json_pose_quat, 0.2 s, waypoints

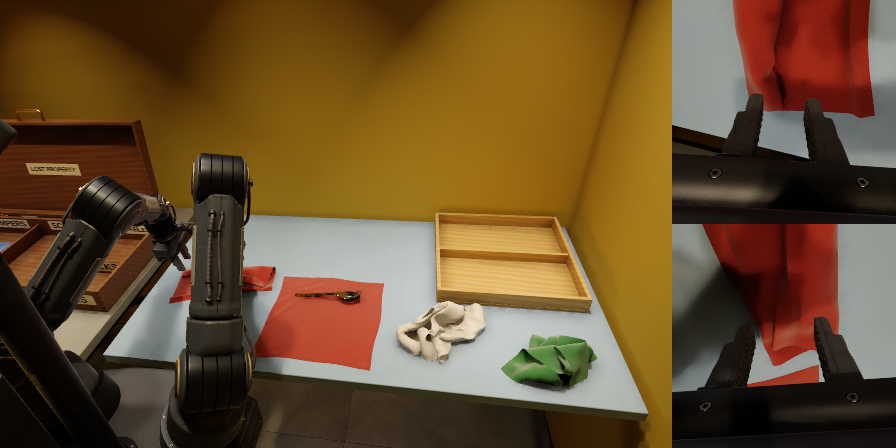R 520 -41 873, 25 1 -97, 97 0 25, 46. L 522 125 871, 25 0 -97, -97 0 -25, 32. Base. Camera -357 -533 1634, 81 18 -56, 17 -98 -7
{"right": {"position": [0.520, -0.041, 0.873], "rotation": [0.089, 0.701, 0.702, 0.092], "gripper": 0.046}, "left": {"position": [0.522, 0.125, 0.871], "rotation": [0.091, -0.703, 0.700, -0.090], "gripper": 0.032}, "base": [0.000, 0.000, 0.000]}

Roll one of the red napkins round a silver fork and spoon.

{"right": {"position": [0.519, -0.041, 0.869], "rotation": [0.084, 0.695, 0.709, 0.087], "gripper": 0.038}, "left": {"position": [0.519, 0.126, 0.870], "rotation": [0.086, -0.705, 0.699, -0.085]}}
